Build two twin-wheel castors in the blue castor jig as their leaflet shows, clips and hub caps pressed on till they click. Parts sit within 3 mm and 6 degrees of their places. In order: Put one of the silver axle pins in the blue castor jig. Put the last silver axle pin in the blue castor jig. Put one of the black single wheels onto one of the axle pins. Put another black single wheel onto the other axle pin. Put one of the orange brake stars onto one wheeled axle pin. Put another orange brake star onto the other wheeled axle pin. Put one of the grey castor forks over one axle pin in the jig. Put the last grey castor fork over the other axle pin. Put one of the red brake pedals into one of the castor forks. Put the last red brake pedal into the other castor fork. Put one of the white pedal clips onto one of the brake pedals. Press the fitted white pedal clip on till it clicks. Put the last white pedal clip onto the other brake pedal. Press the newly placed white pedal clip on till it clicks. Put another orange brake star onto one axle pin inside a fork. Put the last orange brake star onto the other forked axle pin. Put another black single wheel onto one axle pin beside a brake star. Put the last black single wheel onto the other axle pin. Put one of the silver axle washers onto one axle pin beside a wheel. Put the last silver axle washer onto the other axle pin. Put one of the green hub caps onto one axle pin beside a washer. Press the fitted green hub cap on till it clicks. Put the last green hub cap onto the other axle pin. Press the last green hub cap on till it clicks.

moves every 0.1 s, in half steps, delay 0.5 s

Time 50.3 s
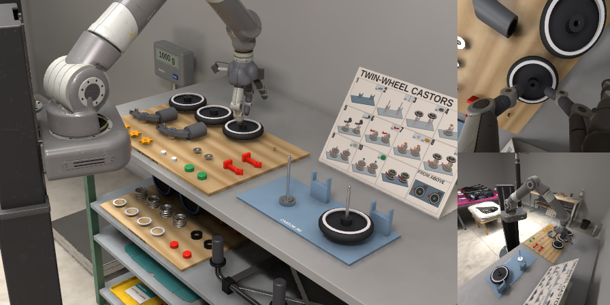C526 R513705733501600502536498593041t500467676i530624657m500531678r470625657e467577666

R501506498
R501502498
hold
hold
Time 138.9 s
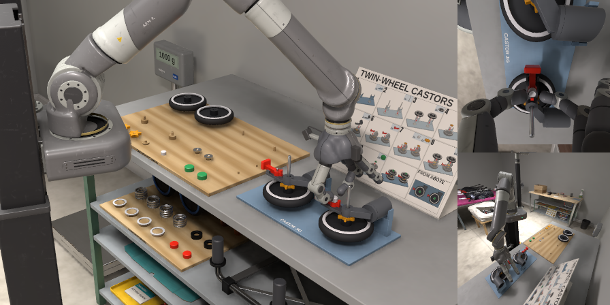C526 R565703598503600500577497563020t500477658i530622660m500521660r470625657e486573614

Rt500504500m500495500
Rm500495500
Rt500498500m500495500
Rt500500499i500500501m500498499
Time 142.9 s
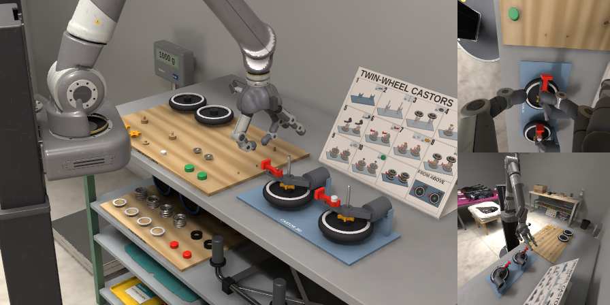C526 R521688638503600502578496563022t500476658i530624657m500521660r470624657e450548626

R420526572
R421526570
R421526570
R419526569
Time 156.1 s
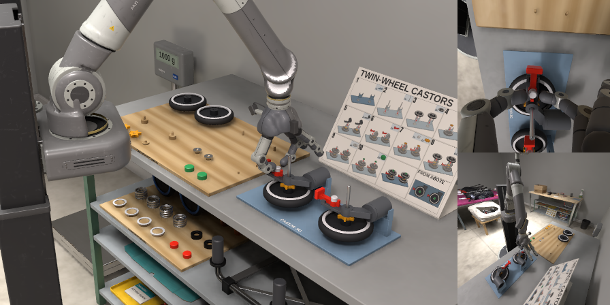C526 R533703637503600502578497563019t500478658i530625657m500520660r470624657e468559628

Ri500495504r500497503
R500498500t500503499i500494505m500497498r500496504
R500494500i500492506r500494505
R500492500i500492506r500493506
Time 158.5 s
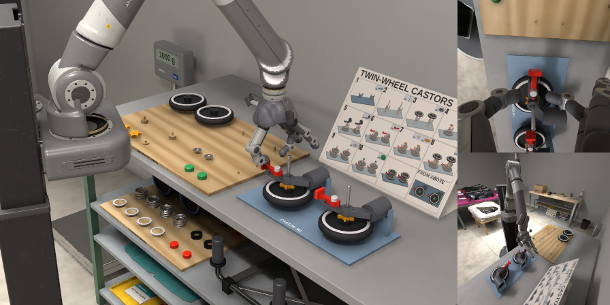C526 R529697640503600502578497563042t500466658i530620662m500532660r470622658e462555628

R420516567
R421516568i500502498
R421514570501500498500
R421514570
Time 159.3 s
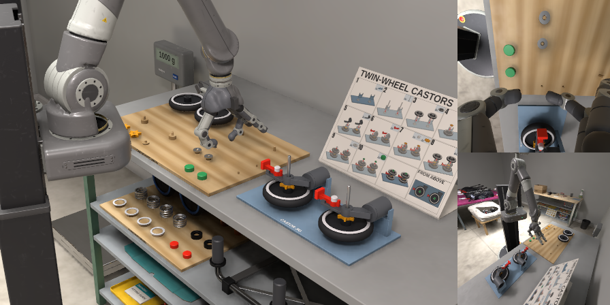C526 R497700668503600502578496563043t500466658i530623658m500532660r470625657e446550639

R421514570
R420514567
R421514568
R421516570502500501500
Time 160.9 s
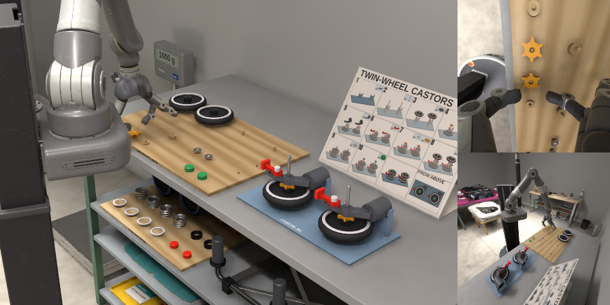C526 R429715729506600504578493563043t500466658i530623659m500532660r470624657e414563674

R502520499
R501524498
R500522500
R500518500
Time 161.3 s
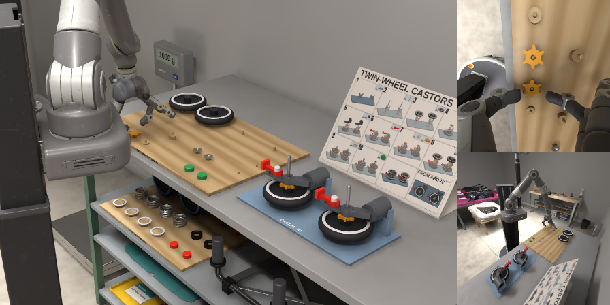C526 R428716730505600504578493563043t500466658i530623659m500532660r470624657e414564675

R500514500
hold
hold
hold
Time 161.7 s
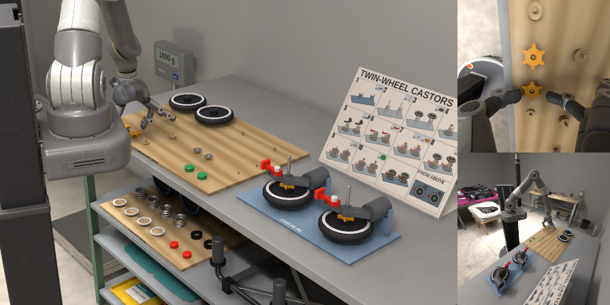C526 R428720730505600504578493563043t500466658i530623659m500532660r470624657e414566678

Rt500505500i500502498m500495500
Rt500506500
Rm500495500
Rt500504500m500495500
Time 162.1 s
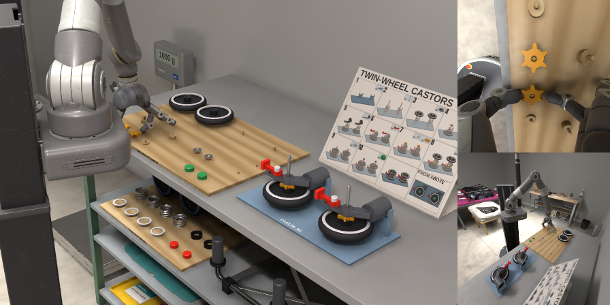C526 R428723730505600504578493563043t500466658i530623659m500532660r470624657e414568680

Rt500498500m500495500
Rm500495500
Rm500495500
Rm500495500
Rt500502499m500499499
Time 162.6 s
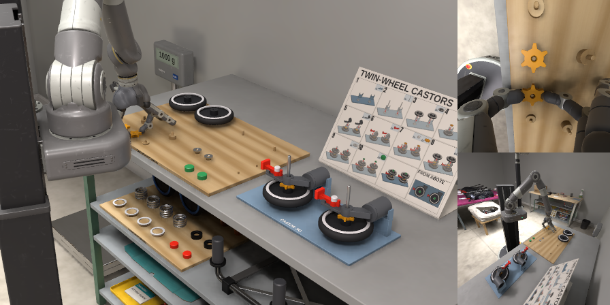C526 R428723730505600504578493563035t500470658i530622659m500528660r470624657e414568680

Rt500504499i500500499m500498499r500498502
R500498500i500498502r500495504
R500486500t500504499i500498502m500497498r500494505
R503470497i500499501
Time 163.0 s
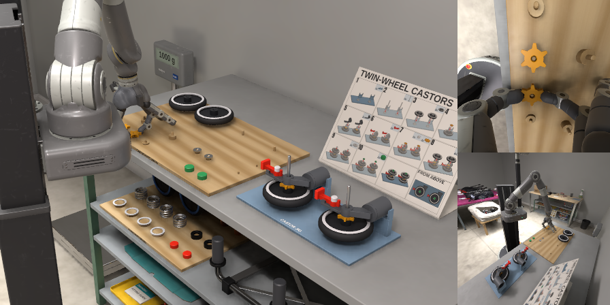C526 R428723730505600504578493563030t500469658i530622660m500523660r470624657e414568680

R514450485r500494504e502466463
R529436471i500499501r500495504e508456446
R548438455i500499501m500496499r500495504e521454439
R564450439r500496503e531458440
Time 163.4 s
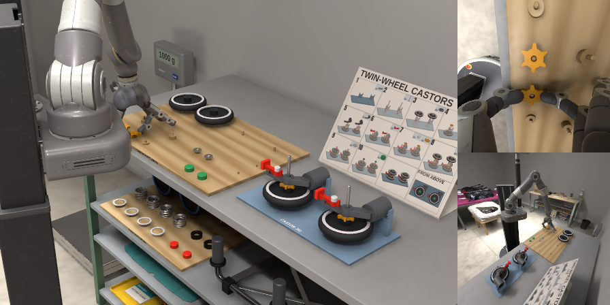C526 R428723730505600504578493563028t500470658i530619662m500521660r470622659e414568680

R572464433r500498501e536464443
R573474429e535472447
R576478427r500499501e534478451
R576482427e531480455
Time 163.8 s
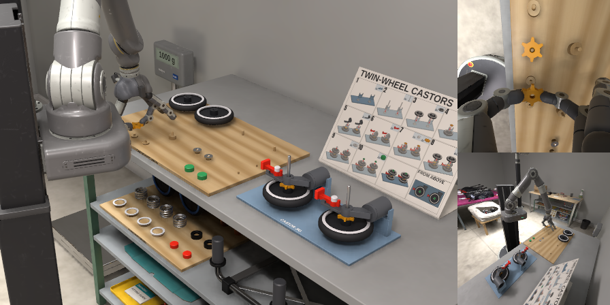C526 R431713727505600505578493563027t500471658i530618663m500522660r470615665e415560672

R576484427e530484456
R576484427r500500499e529486456
R578484428e524488457
R576484427e523490461
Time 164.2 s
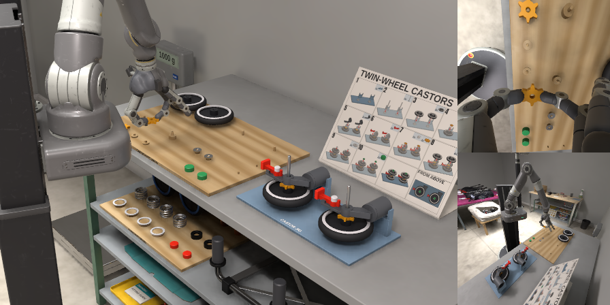C526 R444705715505600505578493563027t500471658i530617664m500521660r470612667e423552659

R576484427r500500501e521490462
R576482427
R576484427
R576484427r500503497
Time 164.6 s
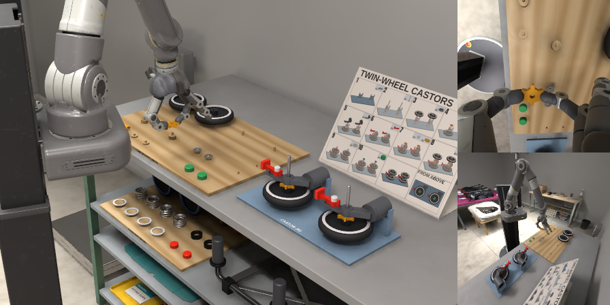C526 R462700696505600505578493563027t500471658i530617664m500521660r470611668e430548648

R578484428
R578484428
R576484427r500497501
R576484427
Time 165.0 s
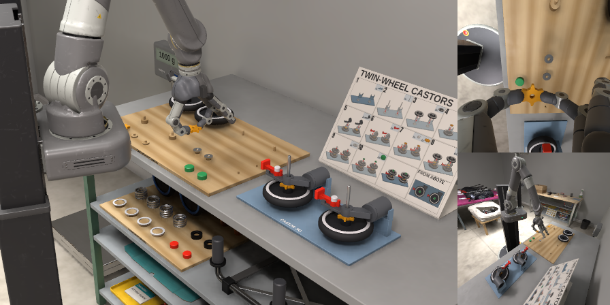C526 R479696680505600505578493563027t500471658i530617664m500521660r470612667e434546639

R576484427
R578482428
R576484427
R576484427
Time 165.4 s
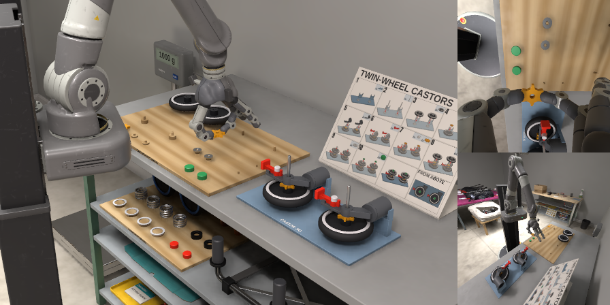C526 R496693664505600505578493563027t500471658i530617664m500521660r470614665e439546632

R576484427
R576484427
R576484427
R576484427
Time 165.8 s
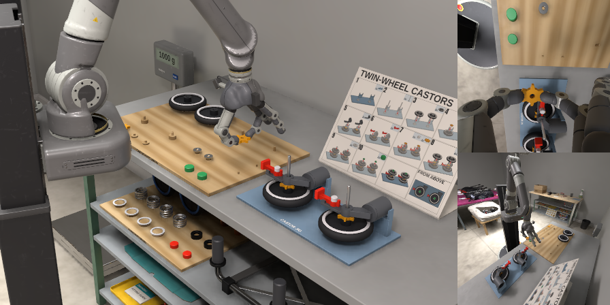C526 R513689648505600505578493563027t500471658i530617664m500521660r470610667e445547628

R576484427
R578482428e547524488
R578484428
R576486427
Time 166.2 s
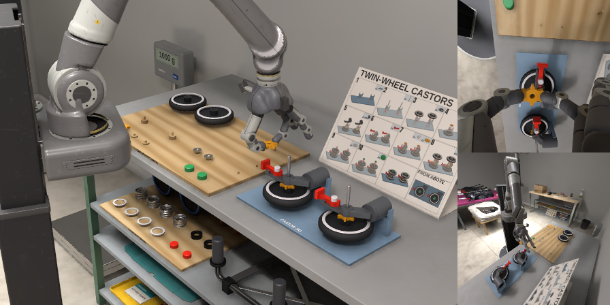C526 R529686632505600505578493563027t500471658i530617664m500521660r470610667e454549624

R576490425
R576496427
R570514434
R561528442
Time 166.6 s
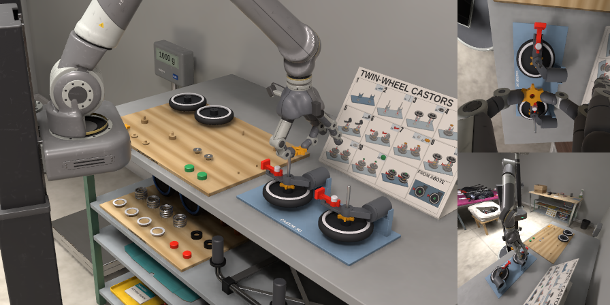C526 R546682615505600505578494563027t500471658i530617664m500521660r470610667e464554620

R540534461
R519534482
R505520495
R500506500
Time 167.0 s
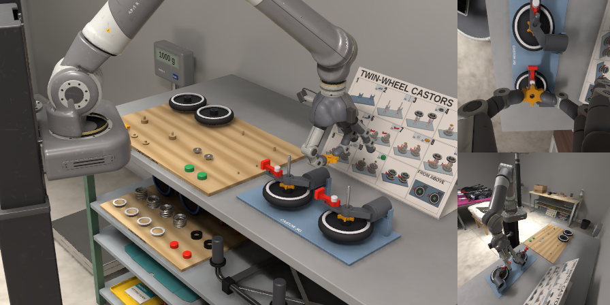C526 R561680601505600504578494563027t500471658i530617664m500521660r470610667e476562615

hold
hold
R498510501
R495518503
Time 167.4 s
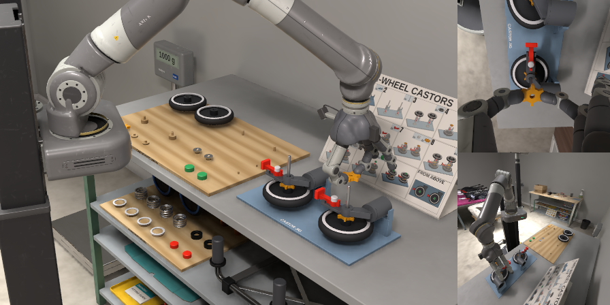C526 R572686590504600505578494563027t500471658i530617664m500521660r470610667e485571610

R496522501
R500524500499500498500
R500536500
R499546502
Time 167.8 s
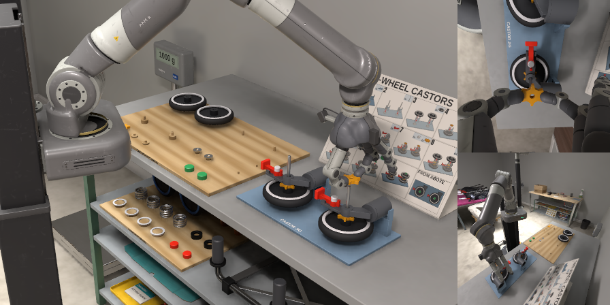C526 R572687590505600504578493563027t500471658i530617664m500521660r470610667e485571610

R500550500
R500546500
R500534500500500500500
R500520500
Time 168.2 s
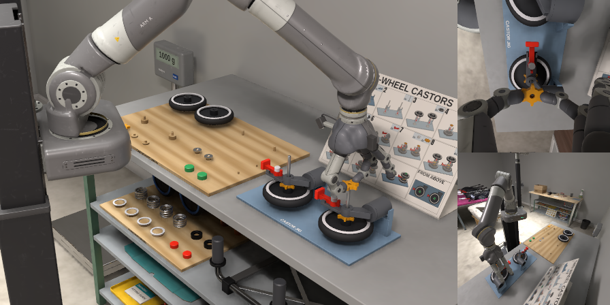C526 R572691590505600504578493563027t500471658i530617664m500521660r470610667e486572610

R500508500
hold
hold
hold
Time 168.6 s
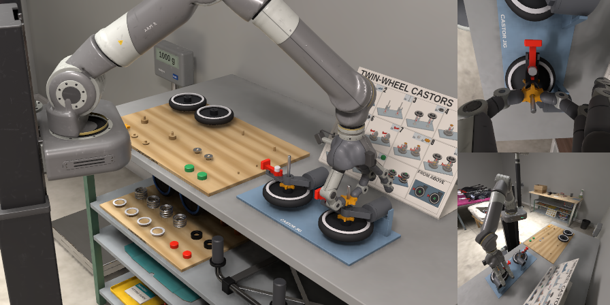C526 R572702590506600504578493563027t500471658i530617664m500521660r470610667e490577609

Rt500501500m500497498
R500498500m500499500
R500496500t500499500m500501500
R500494500t500498500m500502500
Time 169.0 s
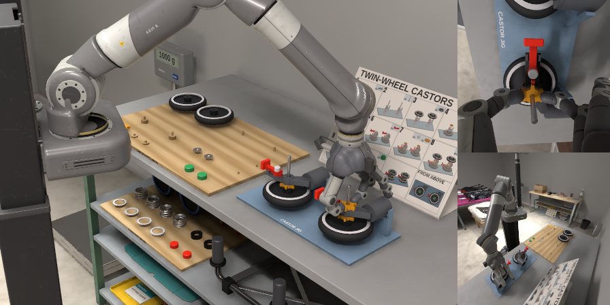C526 R572705590506600504578493563027t500471658i530617664m500521660r470610667e491578609

R500478500t500496500m500503500
R500458500t500495500m500505500
R498430501t500495500i500504497m500509500r500507496
R492412506t500498500i500505495r500511493
R477414523i500506495r500511492e455452521
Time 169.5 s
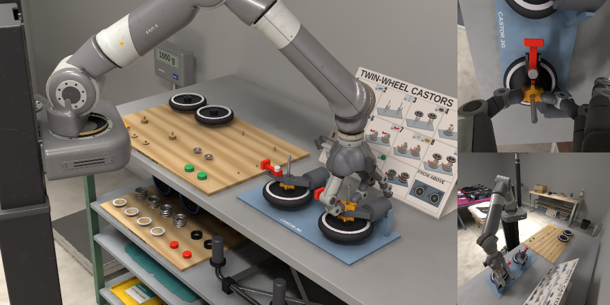C526 R572705590506600504578493563028t500471658i530617664m500522661r470610667e491578609

R455430544r500507494e447448529
R437456564e440448531
R424478573i500503497e438450531
R421496576i500502498r500501499e440458529
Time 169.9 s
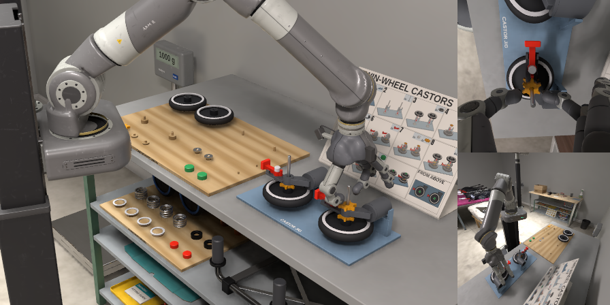C526 R572698590506600504578493563036t500467658i530617664m500526661r470610667e487574610

R421506578r500501499
R421514578i500504497
R421516576
R421518576501500502500i500502498
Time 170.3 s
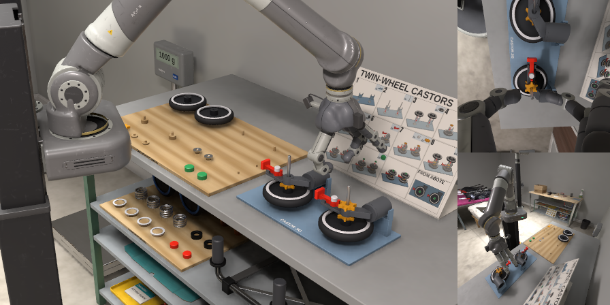C526 R563681599507600504578492563044t500465658i530623659m500532661r470623658e475562615

R421520576
R421520576
R421520576
R421520576
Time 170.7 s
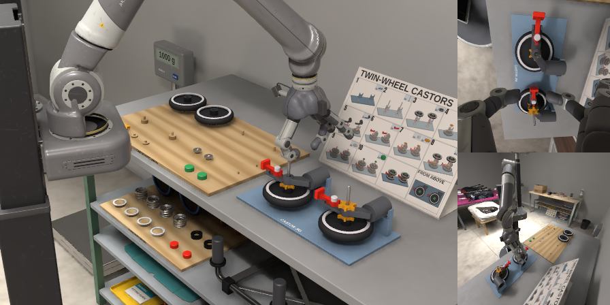C526 R546681616507600504578493563044t500465658i530623659m500532661r470624657e462553621

R421520576
R421518576
R421520576
R421520576
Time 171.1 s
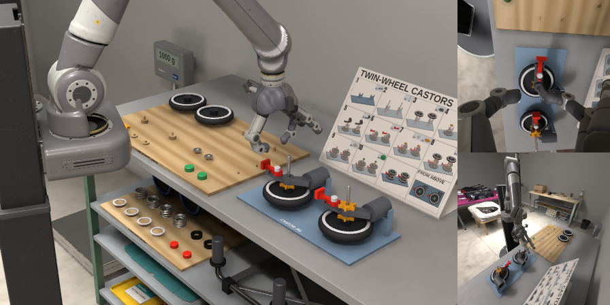C526 R528686633506600504578493562044t500465658i530625657m500532661r470624657e452549625

R421520576
R421518576
R421518576
R423520577
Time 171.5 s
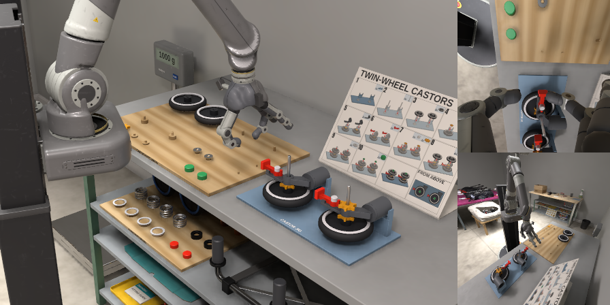C526 R513690648506600504578493562044t500465658i530625657m500532661r470624657e444547629

R421520576
R421520576
R421518576e473510545
R423518577e472512548
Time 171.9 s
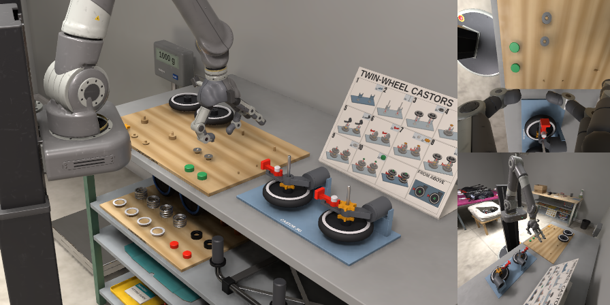C526 R494694667506600504578493562044t500465658i530625657m500532661r470624657e439546634

R421520576e472514548
R422520574
R421518576
R421518576
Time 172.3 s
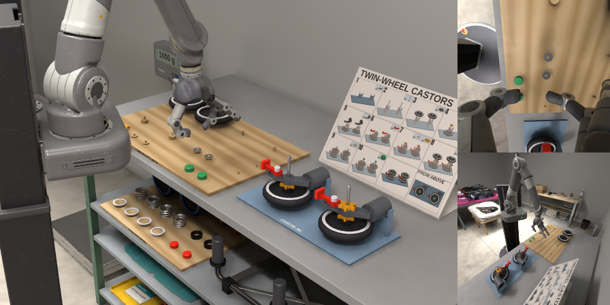C526 R479698682506600504578493562044t500465658i530625657m500532661r470624657e434547643

R422520574
R424520575
R423518577
R421518576
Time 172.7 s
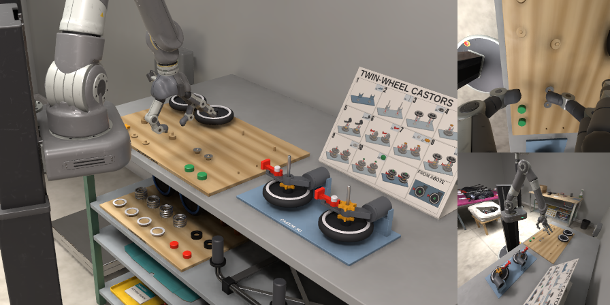C526 R461703699506600504578493562044t500465658i530625657m500532661r470624657e428551654

R421520576502498501500
R424520573
R432522567
R450522548
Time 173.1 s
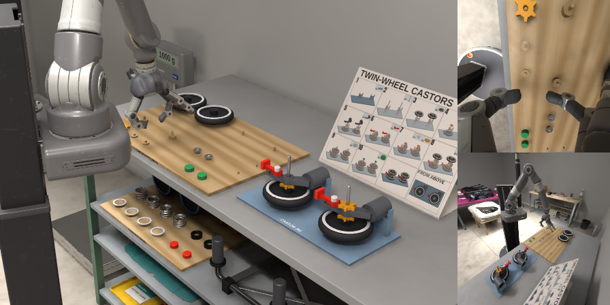C526 R444707716506600504578493562044t500465658i530625657m500532661r470624657e420556665

R469522529
R486512513
hold
R500500500
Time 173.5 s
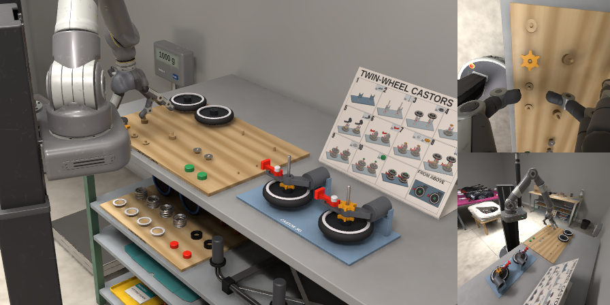C526 R427711733506600504577493563044t500465658i530625657m500532661r470624657e410563675

hold
hold
R502508501
R502518501499500502500
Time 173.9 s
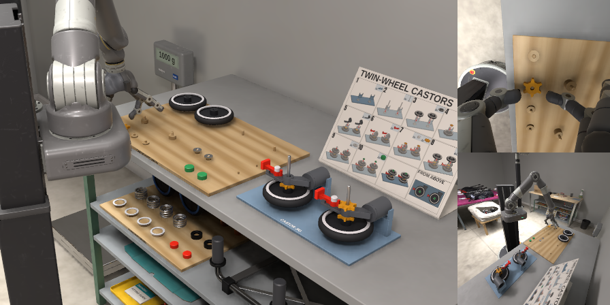C526 R417716743506600504577493563044t500465658i530625657m500532661r470624657e406569680

R502524501
R502524501
R500518500
R500512500
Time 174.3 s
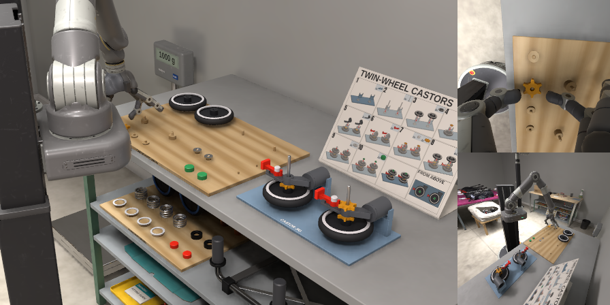C526 R417717743506600504577493563044t500465658i530625657m500532661r470624657e406569680

hold
hold
hold
R500500500t500506500m500494500
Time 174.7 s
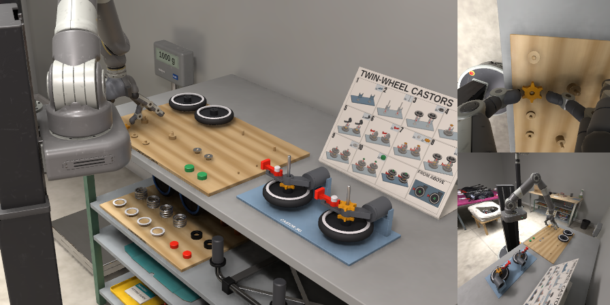C526 R417721743505600504577494563044t500465658i530625657m500532661r470624657e407571683

hold
Rt500506500
Rt500504500m500494500
Rt500498500m500494500
Rm500494500
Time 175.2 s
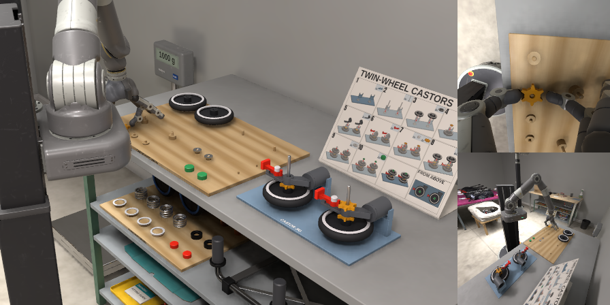C526 R417723743505600504577494563044t500465658i530625657m500532661r470624657e407572684

Rt500499499m500499499
Rt500503499i500496504m500499498r500496503
R501492498t500503499i500493506r500494505
R501478498t500504499i500493506m500497499r500494505
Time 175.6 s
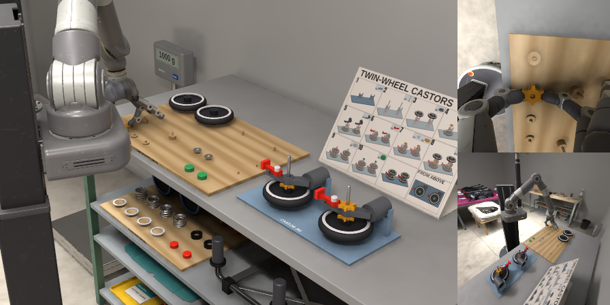C526 R417723743505600504577494563031t500471658i530625657m500526660r470624657e407573684

R509458490r500495504
R525438478i500496503r500495504
R546434459i500496503r500495504
R563444443r500495504
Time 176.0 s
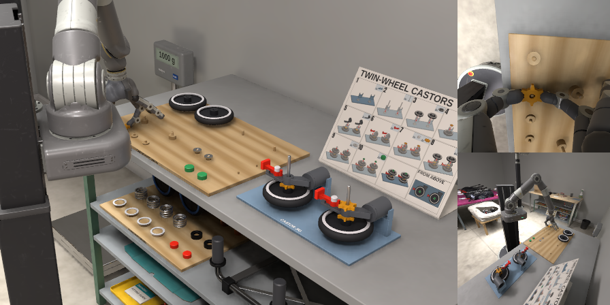C526 R417723743505600504577494563029t500470658i530624657m500522660r470623658e407573684

R575460431i500497502r500496503
R580472426
R583480425i500497502r500498501
R583484425
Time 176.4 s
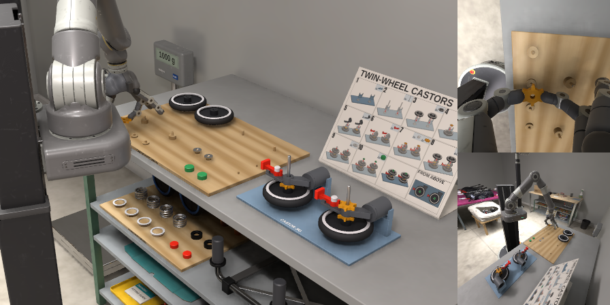C526 R420714741505600504577493563028t500471658i530617663m500522660r470617663e408566678

R580484426
R581484425
R583484425
R583486425
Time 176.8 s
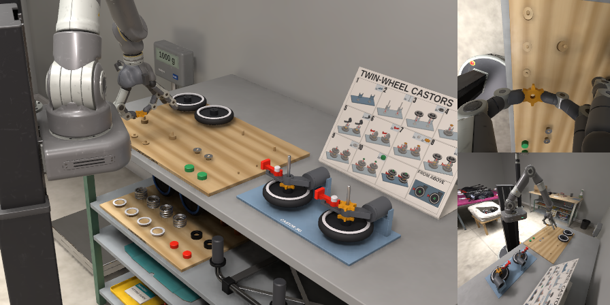C526 R435705726505600505577493563028t500472658i530613666m500523660r470612667e417556666

R583486425
R583484425
R582484427
R582484427e519494470
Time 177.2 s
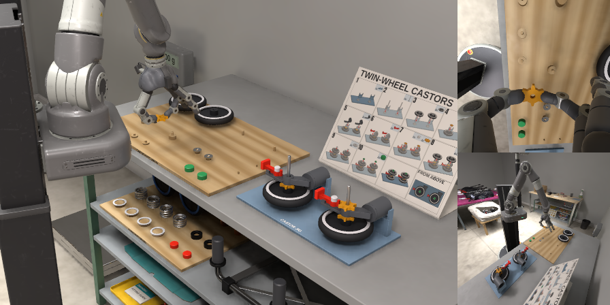C526 R453701710505600505577493563028t500472658i530612667m500523660r470610668e425551655

R581486425
R581486425
R583484425
R583484425
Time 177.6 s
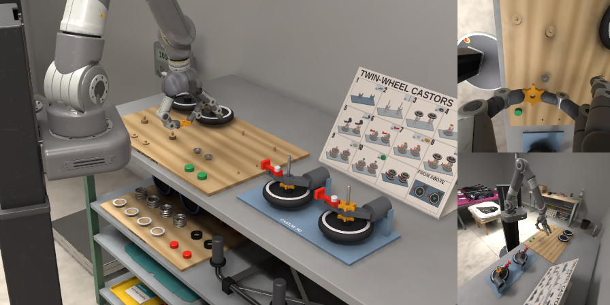C526 R471698693504600505577494563028t500472658i530611667m500523660r470610668e432548645

R582484427
R582486427
R583486425
R583486425
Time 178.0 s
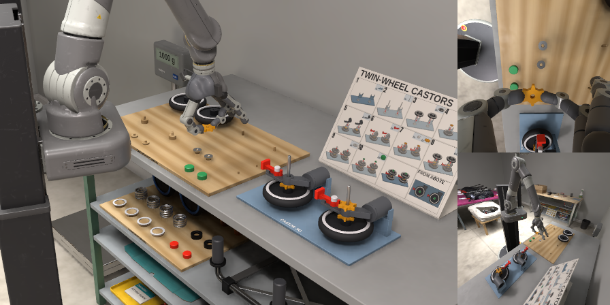C526 R489694676504600505577494563028t500472658i530611667m500523660r470610668e437547638

R583484425
R583484425
R580486426
R577488430
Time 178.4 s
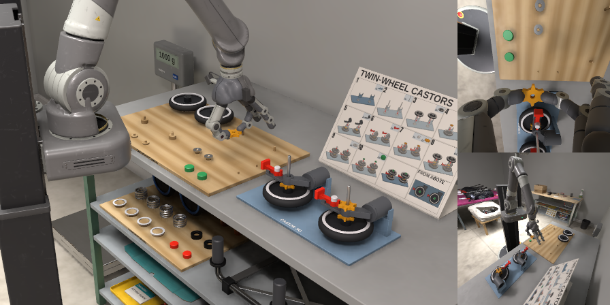C526 R505691662504600505577494563028t500472657i530611667m500523660r470610668e444547633

R564496441
R545506458
R525508478
R510504492
